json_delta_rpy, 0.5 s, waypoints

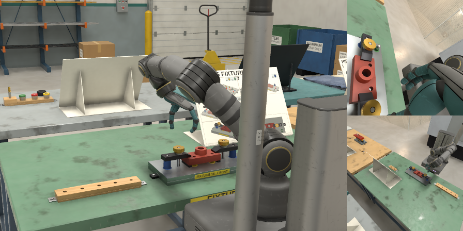R 399 80 162, 1 1 -100, -72 -70 -1, 55, tips 12 6 105, 20 73 106, 6 73 106. Base. Camera -764 694 578, 86 -43 -28, -44 -90 2

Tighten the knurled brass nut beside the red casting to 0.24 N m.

{"arm": {"position": {"x": -17.0, "y": -4.0, "z": 30.0}, "rotation": {"roll": -0.6, "pitch": 0.5, "yaw": 45.1}, "thumb": {"thumb_x": 0.2, "thumb_y": -0.4, "thumb_z": 0.0}, "index": {"index_x": 0.0, "index_y": 0.2, "index_z": 0.0}, "middle": {"middle_x": 0.0, "middle_y": 0.2, "middle_z": 0.0}}, "base": {"forward": -0.1, "left": 0.5, "turn_left": 0.0}}
